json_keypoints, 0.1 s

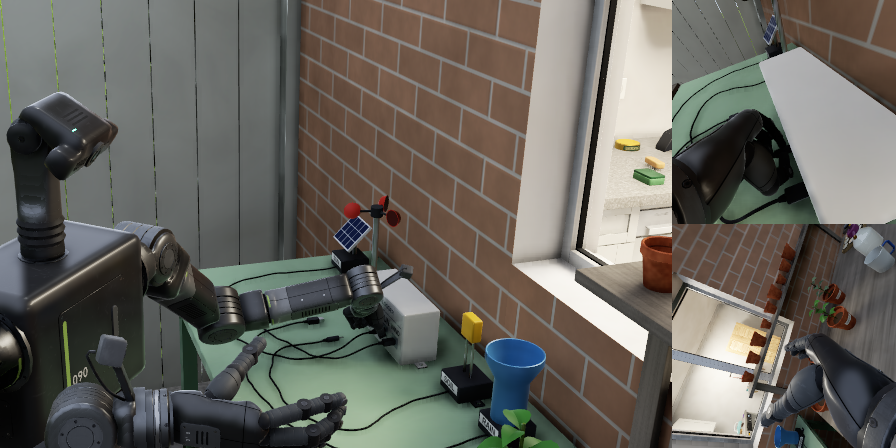R 470 -198 494, 37 92 16, 92 -33 -23, 96, tips 15 -12 123, 21 106 124, 4 106 125, -13 107 122, -28 104 102. L 274 771 36, 29 24 -93, 65 -76 0, 1, tips 16 -35 106, 18 -56 109, 7 -45 62, -10 -43 55, -22 -42 50. Base. Camera 789 -973 984, -32 88 -35, 94 35 3
{"right": {"points": [426.1, -308.2, 474.6, 416.8, -179.4, 507.3, 523.2, -217.2, 480.7], "thumb": [14.9, -12.0, 123.1], "index": [21.1, 105.6, 124.2], "middle": [3.9, 106.3, 125.3], "ring": [-12.5, 106.7, 121.6], "little": [-28.1, 104.4, 102.2]}, "left": {"points": [239.3, 741.8, 147.1, 280.4, 762.9, 35.9, 266.8, 778.8, 35.8], "thumb": [16.0, -34.9, 105.8], "index": [18.4, -56.5, 108.6], "middle": [6.5, -45.2, 62.4], "ring": [-9.8, -43.4, 55.4], "little": [-22.0, -42.1, 50.5]}, "base": [0.0, 0.0, 0.000]}

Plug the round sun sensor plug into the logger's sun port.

{"right": {"points": [425.8, -308.2, 474.7, 416.5, -179.4, 507.5, 522.9, -217.2, 480.9]}, "left": {"points": [239.0, 742.1, 147.2, 280.6, 762.8, 36.0, 266.2, 779.6, 35.9], "thumb": [16.2, -34.3, 105.8], "index": [18.4, -58.5, 108.6], "middle": [6.5, -44.5, 62.3], "ring": [-10.2, -43.8, 56.0], "little": [-22.0, -41.3, 51.3]}, "base": [0.1, 0.0, 0.000]}
